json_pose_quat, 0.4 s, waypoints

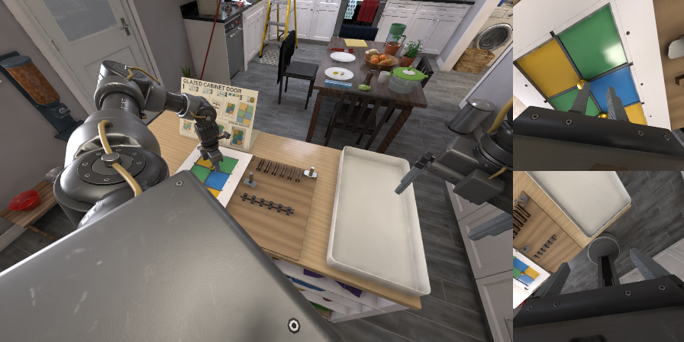R 456 -24 1305, 0 0 -100, 0 -100 0, 110. L 358 618 944, 0 0 -100, -18 -98 0, 31. Base. Head 48 50. Camera 101 58 1616, 43 48 -77, 74 -67 0
{"right": {"position": [0.456, -0.024, 1.305], "rotation": [0.001, 1.000, 0.000, 0.000], "gripper": 0.110}, "left": {"position": [0.358, 0.618, 0.944], "rotation": [0.002, -0.996, 0.092, -0.001], "gripper": 0.031}, "base": [0.000, 0.000, 0.000], "head": [0.839, 0.872]}

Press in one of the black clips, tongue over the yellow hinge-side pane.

{"right": {"position": [0.456, -0.025, 1.305]}, "left": {"position": [0.366, 0.520, 0.952], "rotation": [-0.001, -0.996, -0.085, 0.000], "gripper": 0.024}, "head": [0.837, 0.872]}
